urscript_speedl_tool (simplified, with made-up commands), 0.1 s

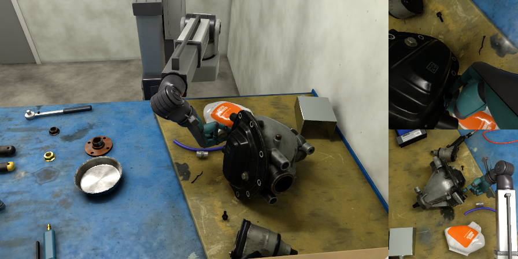R 103 647 666, 93 20 30, -13 97 -22, 0, tips 15 32 122, 16 60 122, 7 35 81, -8 30 75, -18 32 65. Camera 1703, 0 69 73, 100 0 0

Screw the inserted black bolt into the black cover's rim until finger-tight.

speedl(in_tool([0.000, 0.000, 0.000, 0.00, 0.00, 0.00]), a=5)
rq_move(246)
set_thumb([-0.040, 0.011, -0.001])
set_index([0.043, -0.005, 0.004])
set_middle([0.000, 0.000, 0.000])
set_ring([0.000, 0.000, 0.000])
set_little([0.000, 0.000, 0.000])
